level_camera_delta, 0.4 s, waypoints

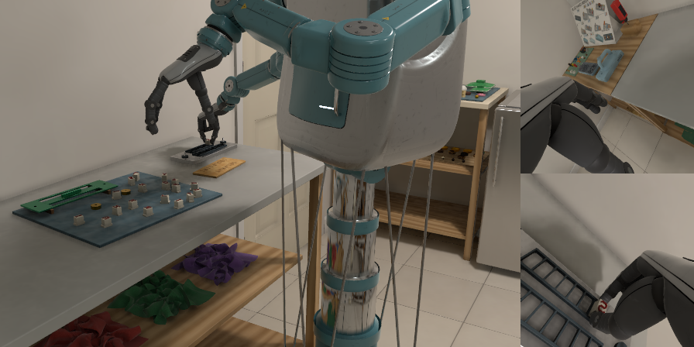R -180 519 2002, -3 100 1, -85 -3 52, 6, tips 15 32 124, 15 61 125, 7 45 63. L -140 237 1043, 0 100 0, 84 0 54, 96, tips 15 12 123, 21 -106 124, 4 -106 125. Base. Camera 1406, 0 31 95, 100 0 0

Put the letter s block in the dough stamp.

R500499500501500500503t500497500i500503500m500499501 L500500500 B500500500
